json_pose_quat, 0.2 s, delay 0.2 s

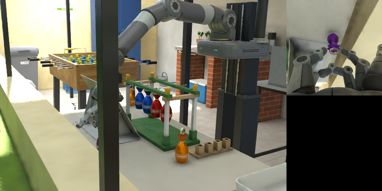R 792 144 140, 10 -14 -99, 97 22 7, 44, tips 0 -35 176, 30 126 155, 0 32 178, -30 -25 120. Base. Camera 1205 1333 551, -44 -87 -23, -89 45 1
{"arm": {"position": [0.792, 0.144, 0.140], "rotation": [0.084, 0.626, 0.775, -0.020], "gripper": 0.044, "thumb": [0.000, -0.035, 0.176], "index": [0.030, 0.126, 0.155], "middle": [0.000, 0.032, 0.178], "ring": [-0.030, -0.025, 0.120]}, "base": [0.000, 0.000, 0.000]}

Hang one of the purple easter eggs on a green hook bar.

{"arm": {"rotation": [0.085, 0.626, 0.775, -0.020], "gripper": 0.027, "thumb": [0.000, -0.024, 0.176], "middle": [0.000, 0.025, 0.179]}}
